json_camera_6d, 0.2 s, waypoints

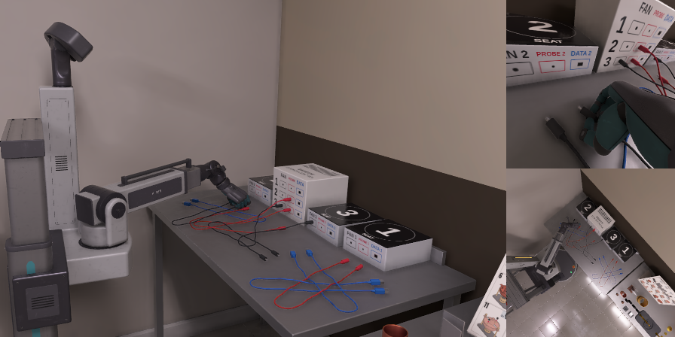R -59 174 2170, 5 80 60, 94 16 -29, 0, tips 18 34 103, 19 59 103, 6 35 85, -9 31 77, -18 32 69. Base. Camera 683, 3 -97 -24
{"arm": {"position": [-0.059, 0.174, 2.170], "rotation": [0.323, -0.579, 0.748, 0.945, 0.155, -0.288], "gripper": 0.000, "thumb": [0.018, 0.034, 0.103], "index": [0.019, 0.059, 0.103], "middle": [0.006, 0.035, 0.085], "ring": [-0.009, 0.031, 0.077], "little": [-0.018, 0.032, 0.069]}, "base": [0.000, 0.000, 0.000]}

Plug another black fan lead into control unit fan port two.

{"arm": {"position": [-0.059, 0.173, 2.170], "rotation": [0.324, -0.579, 0.748, 0.945, 0.157, -0.288], "gripper": 0.000, "thumb": [0.019, 0.048, 0.096], "index": [0.021, 0.047, 0.096], "middle": [0.006, 0.033, 0.081], "ring": [-0.009, 0.030, 0.073], "little": [-0.016, 0.031, 0.065]}, "base": [0.000, 0.000, 0.000]}
